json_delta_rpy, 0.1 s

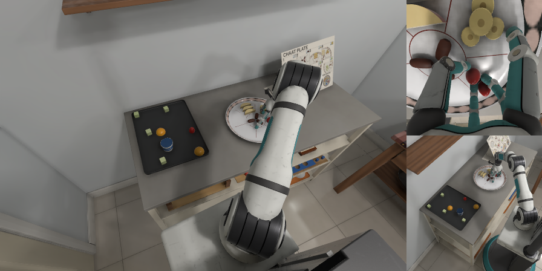R 499 -487 860, 0 0 -100, -89 -45 0, 32, tips 0 -25 146, 89 -29 145, 13 18 146, -15 20 146, -94 -30 143. Base. Camera 10 152 1640, 55 -26 -79, -43 -90 0

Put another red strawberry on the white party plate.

{"arm": {"position": {"x": 0.0, "y": -0.2, "z": 5.5}, "grip": 0.23, "index": {"index_x": 6.7, "index_y": -2.0, "index_z": -4.1}, "middle": {"middle_x": 1.2, "middle_y": 1.2, "middle_z": 0.9}, "ring": {"ring_x": 0.8, "ring_y": -0.3, "ring_z": 0.9}, "little": {"little_x": -5.0, "little_y": -1.5, "little_z": -3.5}}}
